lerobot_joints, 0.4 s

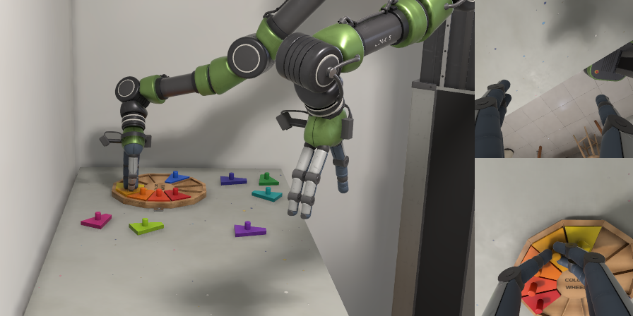R joints 75 34 40 35 -94 56, 286 -727 39, 3 -4 -100, -71 -70 1, 2, tips 0 -10 145, 12 8 147, -12 11 147. L joints -16 75 2 11 -115 17, 683 29 276, 0 0 -100, -100 0 0, 126, tips 0 75 145, 12 -74 147, -12 -74 147. Torso joints 756. Base. Camera 1763 577 680, -80 -53 -28, -56 83 3
{"right_j1.pos": 74.9, "right_j2.pos": 34.5, "right_j3.pos": 40.5, "right_j4.pos": 35.1, "right_j5.pos": -94.0, "right_j6.pos": 56.1, "right_grip.pos": 2, "right_thumb_x.pos": 0.0, "right_thumb_y.pos": -10.1, "right_thumb_z.pos": 145.3, "right_index_x.pos": 11.5, "right_index_y.pos": 7.6, "right_index_z.pos": 146.7, "right_middle_x.pos": -11.5, "right_middle_y.pos": 10.7, "right_middle_z.pos": 146.9, "left_j1.pos": -15.8, "left_j2.pos": 74.6, "left_j3.pos": 2.3, "left_j4.pos": 11.2, "left_j5.pos": -115.3, "left_j6.pos": 17.1, "left_grip.pos": 100, "left_thumb_x.pos": 0.0, "left_thumb_y.pos": 75.2, "left_thumb_z.pos": 145.4, "left_index_x.pos": 11.5, "left_index_y.pos": -74.1, "left_index_z.pos": 146.5, "left_middle_x.pos": -11.5, "left_middle_y.pos": -74.1, "left_middle_z.pos": 146.5, "t1.pos": 755.7, "forward.pos": 0.0, "left.pos": 0.0, "turn_left.pos": 0.0}

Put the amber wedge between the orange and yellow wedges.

{"right_j1.pos": 73.8, "right_j2.pos": 37.3, "right_j3.pos": 35.2, "right_j4.pos": 32.9, "right_j5.pos": -92.5, "right_j6.pos": 57.3, "right_grip.pos": 9, "right_thumb_x.pos": 0.0, "right_thumb_y.pos": -15.3, "right_thumb_z.pos": 145.6, "right_index_x.pos": 11.5, "right_index_y.pos": 12.6, "right_index_z.pos": 146.8, "right_middle_x.pos": -11.5, "right_middle_y.pos": 15.1, "right_middle_z.pos": 147.2, "left_j1.pos": -15.8, "left_j2.pos": 74.6, "left_j3.pos": 2.4, "left_j4.pos": 11.2, "left_j5.pos": -115.3, "left_j6.pos": 17.2, "left_grip.pos": 100, "left_thumb_x.pos": 0.0, "left_thumb_y.pos": 75.2, "left_thumb_z.pos": 145.4, "left_index_x.pos": 11.5, "left_index_y.pos": -74.1, "left_index_z.pos": 146.5, "left_middle_x.pos": -11.5, "left_middle_y.pos": -74.1, "left_middle_z.pos": 146.5, "t1.pos": 755.6, "forward.pos": 0.1, "left.pos": 0.0, "turn_left.pos": 0.0}
